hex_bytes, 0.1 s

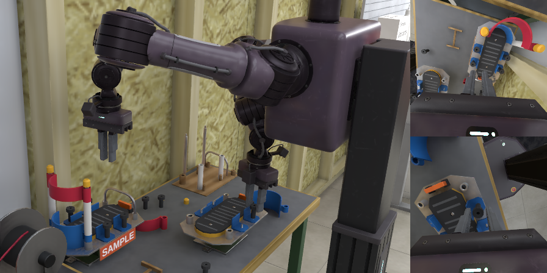R 174 653 1260, 0 100 0, 65 0 -76, 31. L -213 482 1152, 0 100 0, -92 0 39, 13. Base. Camera 760, 2 34 94, 100 -5 0

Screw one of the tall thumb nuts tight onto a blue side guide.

8008008048187F9535B84800800800800800800E19800800800
